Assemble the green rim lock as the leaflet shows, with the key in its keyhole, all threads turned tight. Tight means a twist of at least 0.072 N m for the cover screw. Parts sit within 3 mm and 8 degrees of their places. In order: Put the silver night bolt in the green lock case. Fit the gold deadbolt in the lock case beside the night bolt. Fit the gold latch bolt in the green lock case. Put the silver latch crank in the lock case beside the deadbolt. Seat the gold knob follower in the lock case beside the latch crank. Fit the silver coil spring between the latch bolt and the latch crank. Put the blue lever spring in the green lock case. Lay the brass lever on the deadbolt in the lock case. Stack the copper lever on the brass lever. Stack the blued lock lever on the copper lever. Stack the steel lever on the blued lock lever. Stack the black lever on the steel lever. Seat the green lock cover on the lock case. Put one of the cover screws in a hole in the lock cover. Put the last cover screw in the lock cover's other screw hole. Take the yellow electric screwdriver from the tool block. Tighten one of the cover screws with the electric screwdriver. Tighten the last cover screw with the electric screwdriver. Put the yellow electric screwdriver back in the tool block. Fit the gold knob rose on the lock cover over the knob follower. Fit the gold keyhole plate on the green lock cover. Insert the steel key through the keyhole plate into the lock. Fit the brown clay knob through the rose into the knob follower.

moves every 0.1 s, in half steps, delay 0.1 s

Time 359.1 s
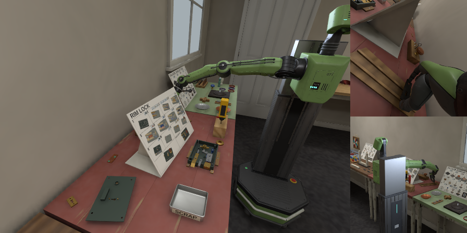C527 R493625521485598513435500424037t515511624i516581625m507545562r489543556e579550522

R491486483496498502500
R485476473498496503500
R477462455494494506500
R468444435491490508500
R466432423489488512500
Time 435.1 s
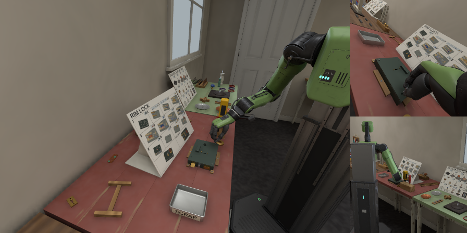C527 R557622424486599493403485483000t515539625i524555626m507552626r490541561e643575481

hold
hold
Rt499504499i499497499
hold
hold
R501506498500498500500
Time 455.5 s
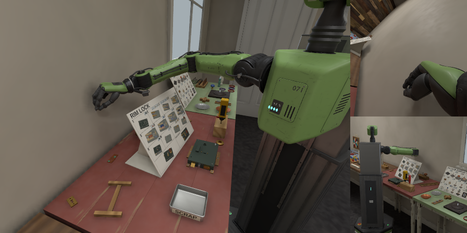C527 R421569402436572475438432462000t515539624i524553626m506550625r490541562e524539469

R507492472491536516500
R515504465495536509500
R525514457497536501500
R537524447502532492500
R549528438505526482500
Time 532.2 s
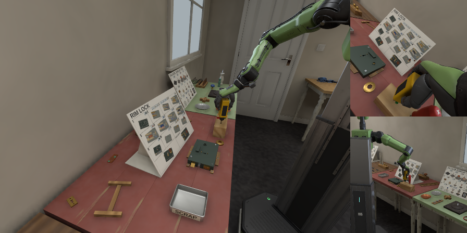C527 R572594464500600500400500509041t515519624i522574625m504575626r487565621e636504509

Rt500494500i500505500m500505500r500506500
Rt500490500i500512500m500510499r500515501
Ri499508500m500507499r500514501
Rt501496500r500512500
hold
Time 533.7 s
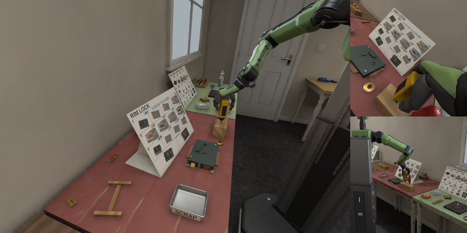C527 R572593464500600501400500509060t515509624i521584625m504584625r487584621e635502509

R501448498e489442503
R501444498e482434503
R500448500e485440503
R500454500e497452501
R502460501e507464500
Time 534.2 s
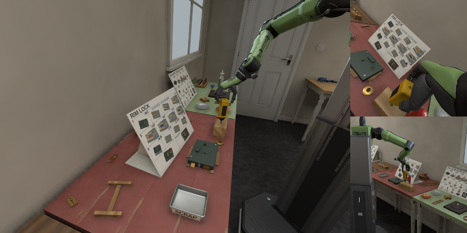C527 R571579464500600501400500509060t515509624i521584625m504584625r487584621e633488510

R502468501e524482495
Re521496496
hold
R498500499
hold
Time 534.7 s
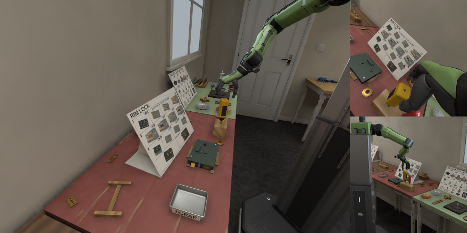C527 R572576464500600501400500509060t515509624i521584625m504584625r487584621e636485509

hold
hold
Rt499498501i499503501m500495499r500499500
Rt500492501i498510501m501482490r501485496
Rt500484500i496517500m502464470r502463478
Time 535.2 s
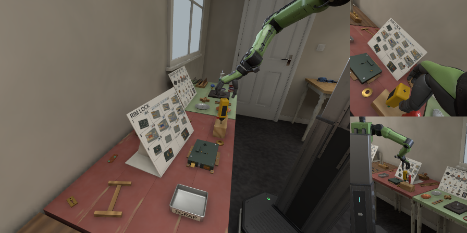C527 R572575464500600501400500509061t515508625i521586626m504580624r487583621e635485509

Rt500482498i495516498m502469460r502461459
Ri496510498m502482463r501475452
Ri498504498r501492472
Rr501498489
Rm500499497r500500495
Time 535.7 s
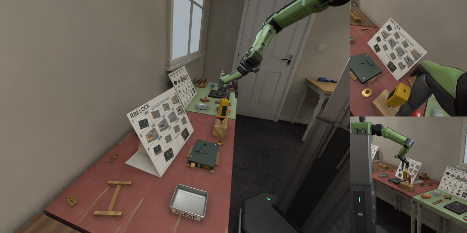C527 R572575464500600501400500509071t515489623i515605624m506544576r490540570e635485509

Ri500501500
hold
hold
hold
R502498497t500509501i500496501
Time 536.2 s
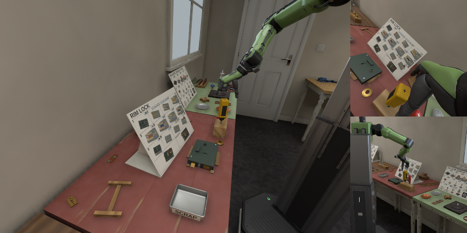C527 R572575464500600501400500509071t515488623i515606624m506543575r490540566e635485509

R503498495t500516501i500488502
R502496492t500515501
R503494490t500512500i500486500
R506490485i500489500
R508488477i500499500
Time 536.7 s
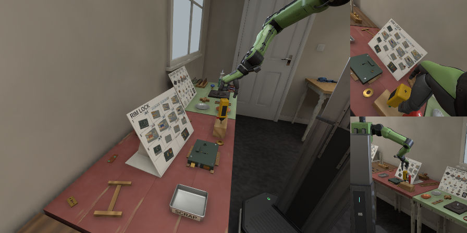C527 R573574462500600500400500509043t515508624i515587625m506543575r490540566e636485509

R514480467502500501500t500513499i500493500m500500499r500500499
R519474455t500503500i500496500m500500499r501500500
R519474455i500496500m500501500
R515480465i500499500m500500501r500500501
R508488482500500500500
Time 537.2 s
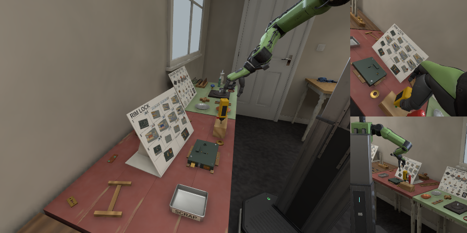C527 R577568452499600501400499509036t515512624i515583626m506544574r490540566e641492507

hold
R500500500
hold
B501500501
B506500511
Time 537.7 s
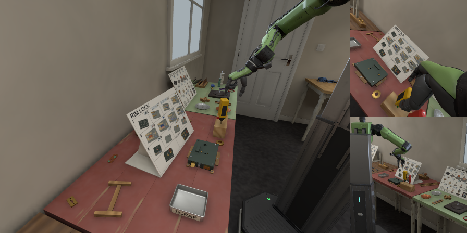C527 R577568452499600501400499509036t515512624i515582625m506543575r490540566e641493507

B514500526
R495502497 B520501538
B519501537
B511500523
R504498500
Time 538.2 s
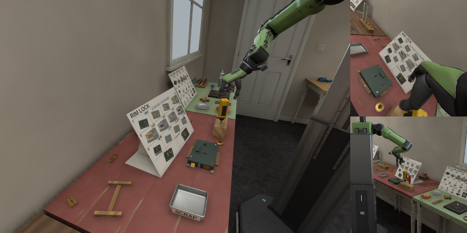C527 R563569437499600501400499499036t515512624i515582625m506543575r490540566e624493499

hold
R512496507
hold
hold
hold
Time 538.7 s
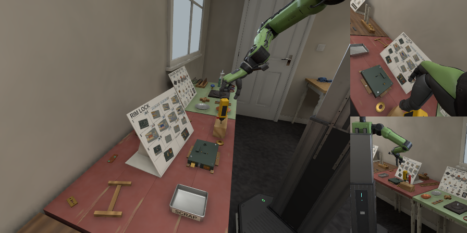C527 R565568438499600501400499499036t515512624i515582625m506543575r490540566e625493499

hold
hold
hold
R498500499
R497502498
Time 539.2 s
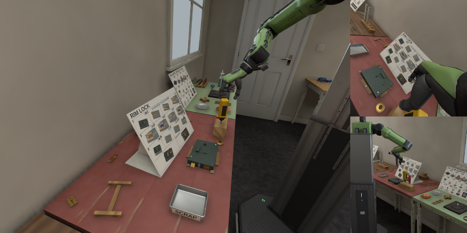C527 R566568439499600501400499499036t515512624i515582625m506543575r490540566e625493499

R498508499e500508500
R502516501e500516500
R502526501e497528501
R500536500e500538500
R501548498e506550497
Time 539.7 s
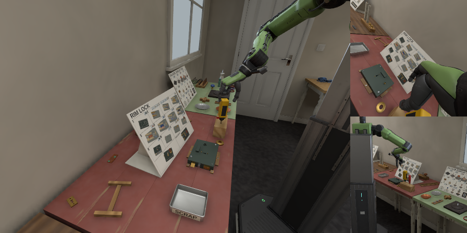C527 R565575439499600501400499499036t515512624i515582625m506543575r490540566e625498499

R501556498e513560494
R500552500e509556496
R500546500e504548498
R500542500e500542500
R501544498e500544500
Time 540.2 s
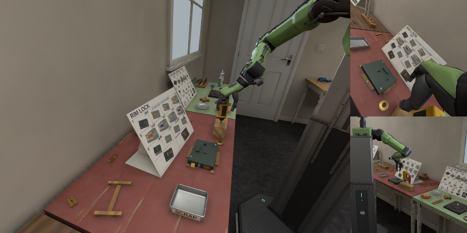C527 R565588439499600501400499499036t515512624i515582625m506543575r490540566e627512498

R501544498e499544502
R500544500e500546500
R500542500e500542500
R500540500e497540501
R501542498e500542500
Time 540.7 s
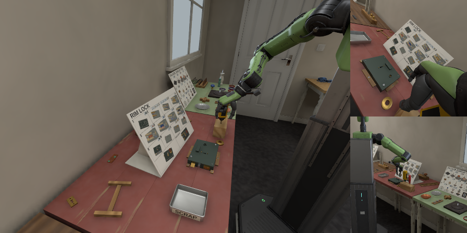C527 R565598438499600501400499499036t515512624i515582625m506543575r490540566e627523498

R500542500e497542501
R500544500e500544500
R500544500e500544500
R501544498e500544500
R500546500e500546500
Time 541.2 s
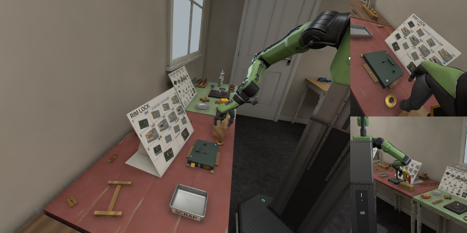C527 R565609438499600501400499499036t515512624i515582625m506543575r490540566e627535498

R500544500e497542501
R500544500e500544500
R501542498e499542502
R500544500e500544500
R500542500e497542501
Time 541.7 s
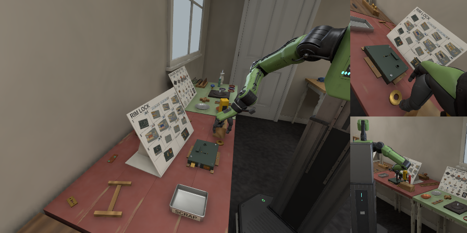C527 R565620438499600501400499499036t515512624i515582625m506543575r490540566e627546498

R500536500e491532504
R503526499e484520507
R502516501e488510505
R500506500e496504502
hold
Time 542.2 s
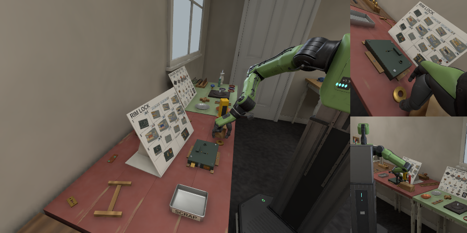C527 R565626438499600501400499499036t515512624i515582625m506543575r490540566e624551499

hold
hold
R503510499500502500500
R504518498498504499500
R505526496498500499500
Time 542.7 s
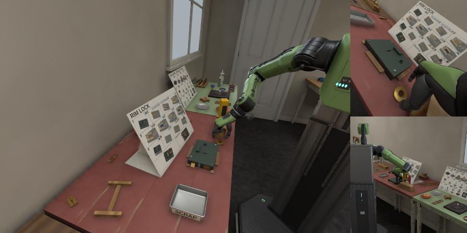C527 R566628438499600501400499501036t515512624i515582625m506543575r490540566e627554498

R503530495498496499500
R502528497498494499500
R501520498500494500500
R500514500
R500510500500498500500
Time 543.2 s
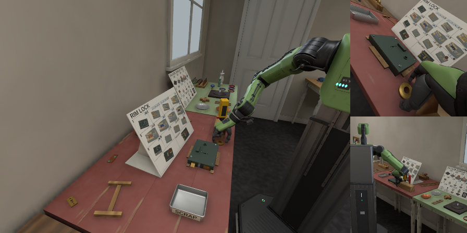C527 R566634438500600500400500497036t515512624i515582625m506543575r490540566e633560495

hold
R500502500500498500500
hold
hold
hold
R500504500500502500500
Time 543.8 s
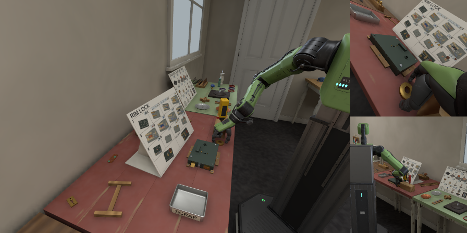C527 R566634437500600500400500495036t515511624i515582625m506543575r490540566e633560495

R499506502
R501506503498502499500
Ri501501500
hold
hold
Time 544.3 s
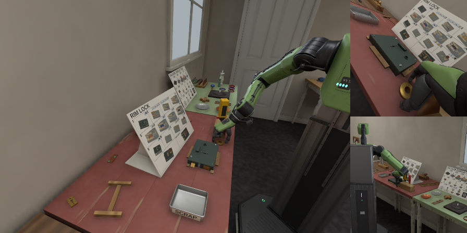C527 R566634437500600499400500497037t515511624i515582625m506543575r490540566e633560495

R500506500
Ri500501500
Rt501500501
hold
Rt501504500i500496500
Rt501504500i500495500
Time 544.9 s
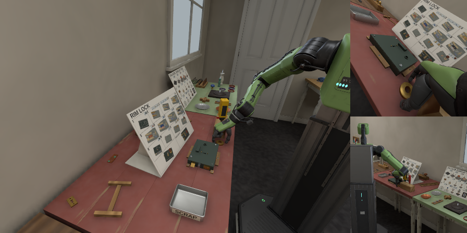C527 R567634437500600499400500497035t514513625i515583625m506543575r490540566e633560495

Ri500495500
Rt501504500i500495500
Ri500495500
Ri500495500
Ri500495500
Rt501505500i500495500
Ri500495500
hold
Rt501505500i501495500
Rt501501500i501494500
hold
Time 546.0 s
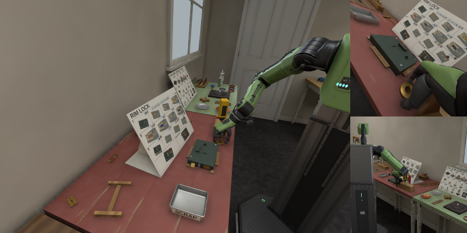C527 R566634437500600499400500496030t514514625i515576626m506543575r490540566e633560495

hold
Rt501501500i501494500
Ri500494500
Ri500494500
Ri500493500
Ri500493500
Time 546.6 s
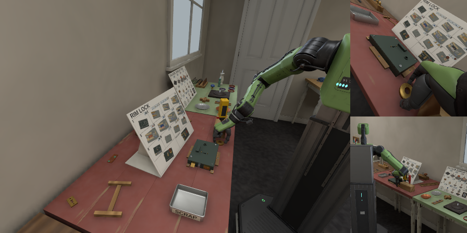C527 R565634437499600499400499496028t515514625i514572626m506543575r490540566e633561495

Ri501492500
Ri501490499
Ri501489499
Ri502489499
Rt500505499i501491498m500500499
Rt500510499i502488497m500500497r500500498
Rt501515498i503484495r500500497
R509508505m500500497r500500497
R509504505501502498500i503483496m500500497r500500497
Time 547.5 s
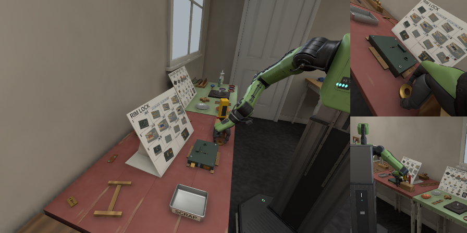C527 R565634437499600499400499497025t515516624i515568626m506543572r490540564e633561495

R509498505501504498500m500500497r500500497
R508490502501506498500m500500497r500500497
R504480500501508498500
R503474499500512500500i501485496m500500497r500501497
R502476501500514500500
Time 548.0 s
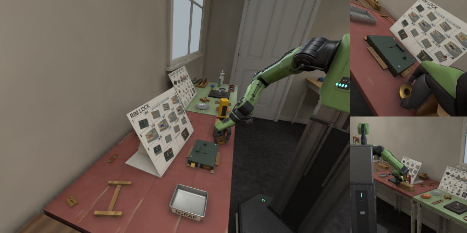C527 R566631438500600499400500501025t515515624i516567626m506544568r490540560e631559496

R502484501500510500500m500500497r500501497
hold
hold
Rm500501498r500501499
hold
hold
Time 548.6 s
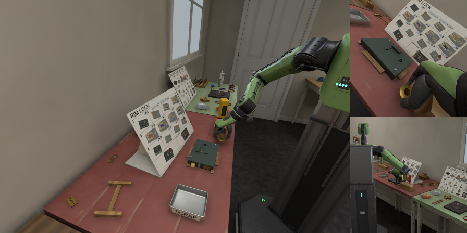C527 R566629438500600499400500507026t515515624i515567626m506544563r490542556e630558496

R498502499
hold
hold
hold
Rt501507499i501493498
Rt500501500i500499500
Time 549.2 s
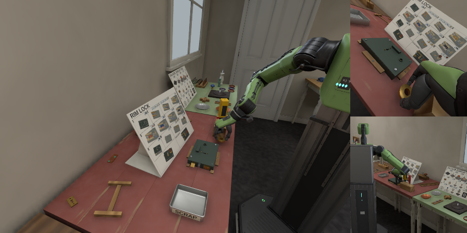C527 R566629438500600499400500507026t515515624i515567626m506545563r490542556e630558496

Rt500499500i500502500
Rt500497500i500503500
Rt500496500i500503500
Rt500493500i500510499m500499503r500499502
Rt500494500i501513499m500499506r500499505
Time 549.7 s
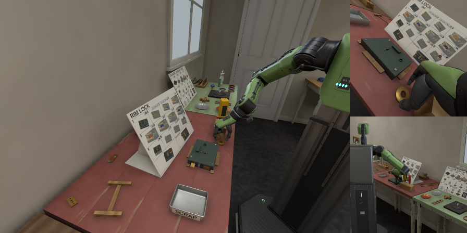C527 R566629438500600499400500507034t515510624i514573626m506544563r490542556e630558496

Rt500498500m500500506r500498507
Rt500503500m500500506r500498506
Rt500504500i500501500m500500506r500499505
R501498498500502500500
R501494498500506500500i500499500
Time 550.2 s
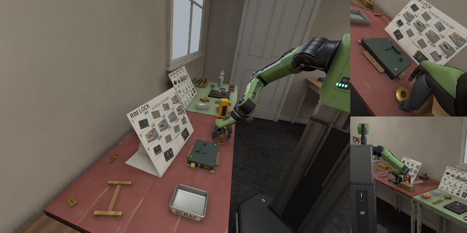C527 R566629438500600499400500508038t515510624i515583625m506543574r490540565e630558496

R500488500500512500500
R500484500500520500500
R500480500500526500500
R500476500500532500500
R500472500502532501500
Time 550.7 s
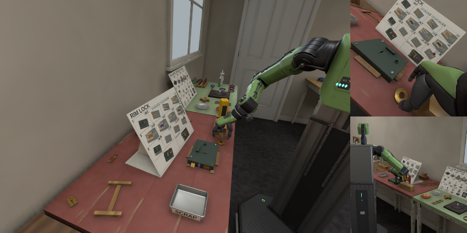C527 R566624438500600499403500526037t515511624i515582625m506544574r490540565e631562493

R500474500500532500500
R500476500501528498500
R500480500501522498500
R500486500500514500500
R500494500500506500500
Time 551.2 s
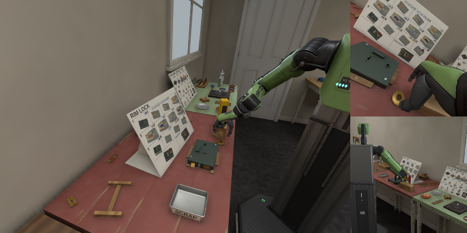C527 R566619438500600499412500547037t515511624i515582625m506544574r490540565e631569488

hold
hold
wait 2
R498498499
R497496498
R494492494
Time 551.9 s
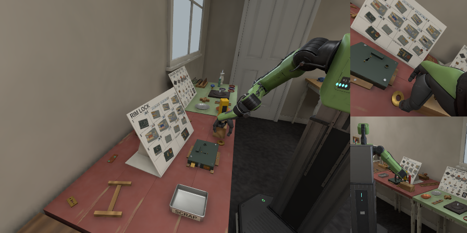C527 R566619437500600500412500547037t515511624i515582625m506544574r490540565e630570488

R493490492502500501500
R490486490
R487482486
R476470477502500501500
R467460469504500500500
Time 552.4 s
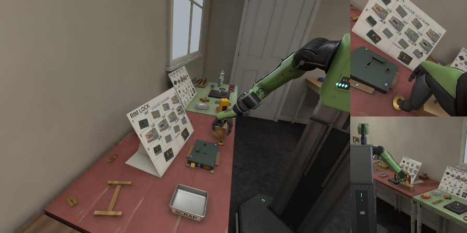C527 R563614434499600501412499547037t515511624i515582625m506544574r490540565e628575483

R466462471503498499500
R473472478502498501500
R485484489
hold
hold
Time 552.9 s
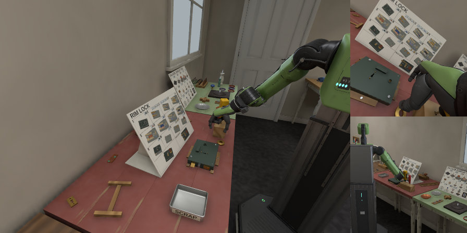C527 R557608429499600502411498546037t515511624i515582625m506544574r490540565e622581475

hold
B499500500
B491500497
B479500494
B470500489
B472500488
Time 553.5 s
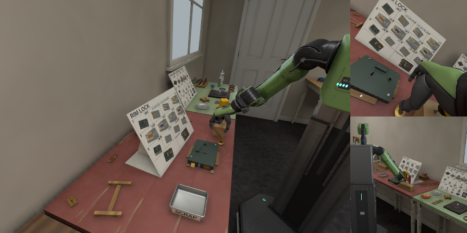C527 R561608432499600503411498546037t515511624i515582625m506544574r490540565e629581479

B484500491
hold
hold
hold
hold
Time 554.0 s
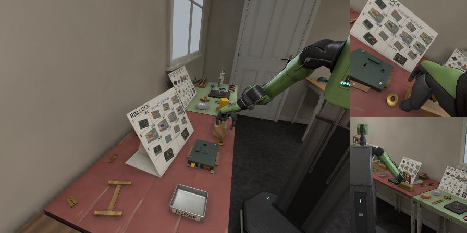C527 R567608437499600502412498548037t515511624i515582625m506544574r490540565e634581482

hold
hold
hold
hold
hold
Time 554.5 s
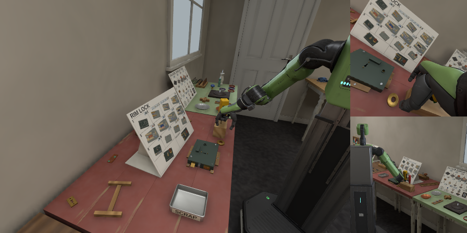C527 R567608437499600502412498548037t515511624i515582625m506544574r490540565e634581482

hold
R500504500
R500516500e500516500
R500534500e500534500
R501548498e501548498
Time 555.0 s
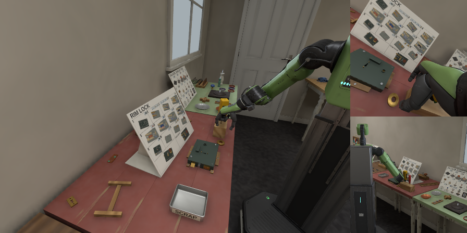C527 R568612437499600502412498548037t515511624i515582625m506544574r490540565e634584482

R499556497e504548500
R501558498e504548500
R501554498e503548499
R501546498e500548500
R500536500e494546499
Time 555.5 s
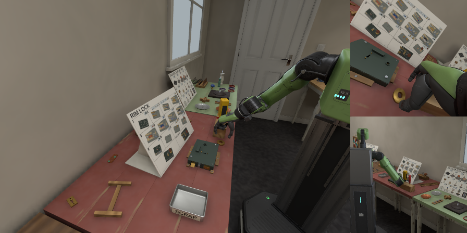C527 R568624437499600502412498548037t515511624i515582625m506544574r490540565e634596482

R500520500e494532499
hold
hold
hold
hold
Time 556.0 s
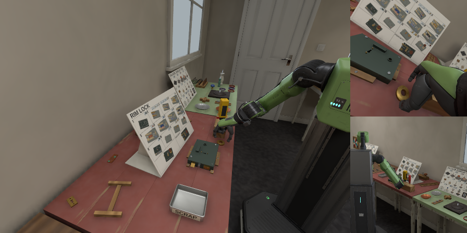C527 R568628437498600502412498548037t515511624i515582625m506544574r490540565e633600482

R499510502498506499500
R500518504497510498500
R501526503497506498500
R501528503498498499500
R500524500498494499500
